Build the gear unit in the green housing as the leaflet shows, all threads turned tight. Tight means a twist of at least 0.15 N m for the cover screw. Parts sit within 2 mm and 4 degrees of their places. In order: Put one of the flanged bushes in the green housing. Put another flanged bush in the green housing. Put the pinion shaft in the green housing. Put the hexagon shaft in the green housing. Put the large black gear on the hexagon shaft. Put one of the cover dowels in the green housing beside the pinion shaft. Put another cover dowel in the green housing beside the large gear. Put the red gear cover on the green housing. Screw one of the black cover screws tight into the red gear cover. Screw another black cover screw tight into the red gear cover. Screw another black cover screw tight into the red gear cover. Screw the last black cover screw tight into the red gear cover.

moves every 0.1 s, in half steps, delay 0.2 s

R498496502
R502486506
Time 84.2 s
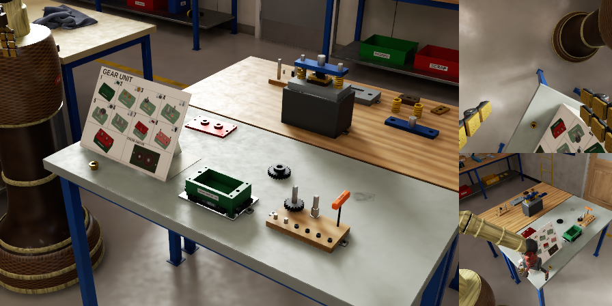C529 R320650668500600501512499599132e295518748

R508472510498500500500
R529462527
R555462549498498498460
R579472566500496498460
R588488572500496500460
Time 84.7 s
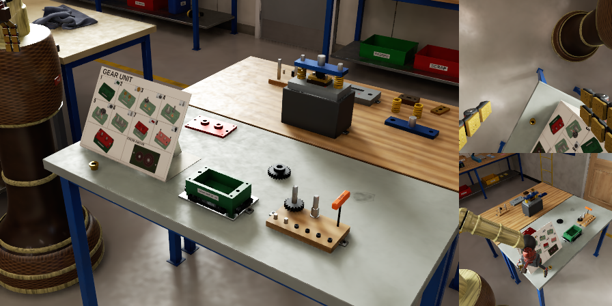C529 R324645671500600500512500599131e295517752

R592502574502496500460
R590510572502496498460
R590514572502496498460
R588516574502496498460
R590516574502496498461
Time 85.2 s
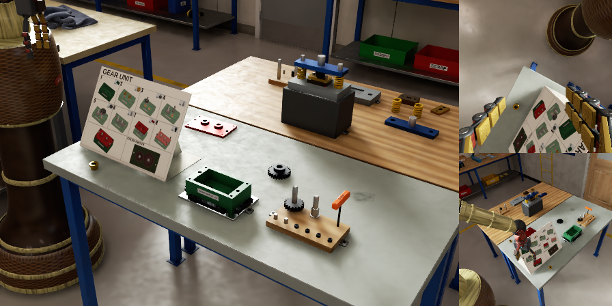C529 R347644688499600499508501600092e300515761

R590516574500496498500
R590516574500496498500
R590518574502496498500
R590518574502496496500
R590518574502496496500
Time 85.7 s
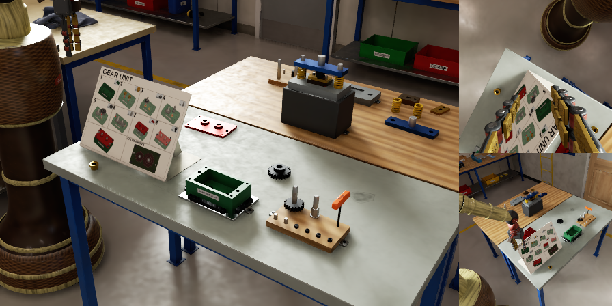C529 R369649706499600499505501600048e308516764

R590516574502496498500
R590516574502496498500
R590518574
R590518572500496498500
R590518572502496498500
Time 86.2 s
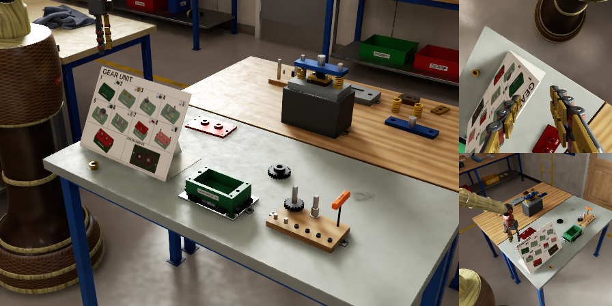C529 R393653724499600499502501600048e320519766

R590516572502496498500
R590518574502496498500
R590518574
R590520572500496498500
R590520570500496496500
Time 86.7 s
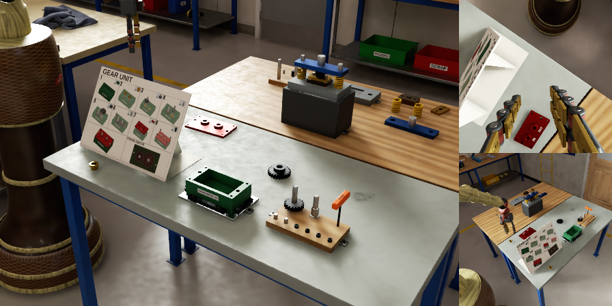C529 R416659742499600500499500600048e335525769

R588528570502496498500
R586534568502496498500
R583548564
R577558560500496496500
R559578547
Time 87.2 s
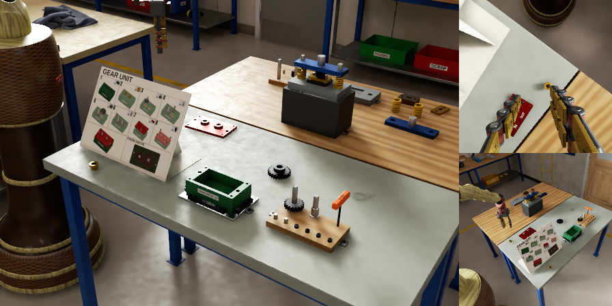C529 R438666759499600499496501600048e351535775

R539594531
R520610514
R506614504502500498500
R500616498
R496616496
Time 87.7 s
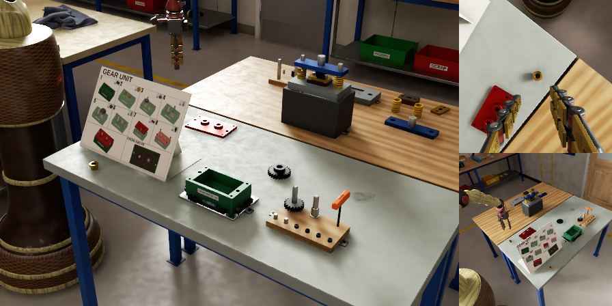C529 R450688768499600499495501600048e367550779

R496610496
R498596498
R498570498
R496542498
R496522498
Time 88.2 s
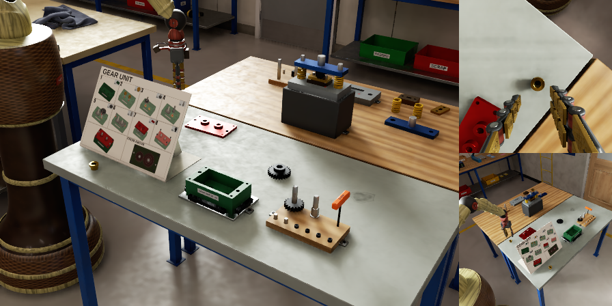C529 R450715768499600500495500600048e376568777

R496514498
R498510498
R500504498
R498500498
hold
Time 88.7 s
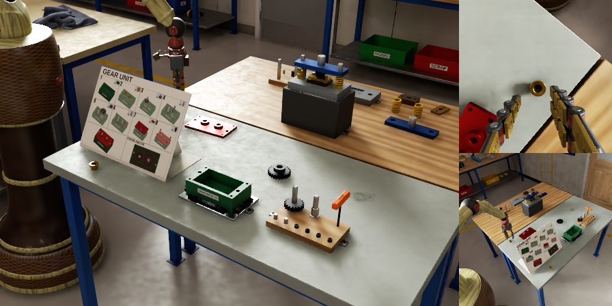C529 R450721768500600500495500600048e379573777

hold
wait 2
R496494498
hold
R496494498
hold
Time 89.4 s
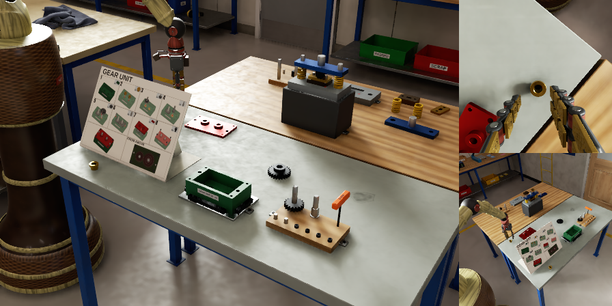C529 R450721768500600500495500600048e379573777

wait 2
R494508502
R492522504
R490534506
R494536504
R494530502
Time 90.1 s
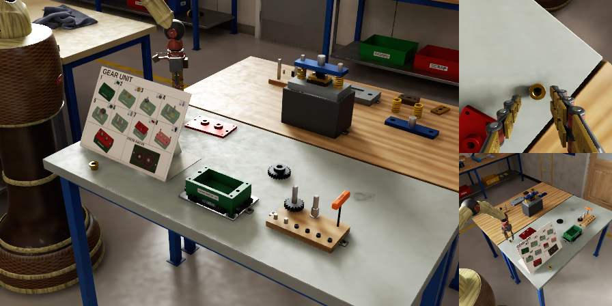C529 R449724769500600500495500600048e379574777

R496520500
R496510500
hold
R498498498
R498496498500500500460
